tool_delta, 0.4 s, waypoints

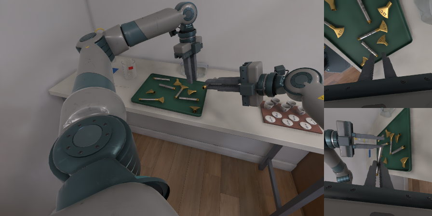R 176 317 502, -69 38 62, 28 93 -26, 10. L 134 368 624, 20 98 -9, 68 -7 73, 24. Camera 469, 0 65 76, 100 0 0

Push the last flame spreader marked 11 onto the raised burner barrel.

R500500500500500500490 L526511521495506443500
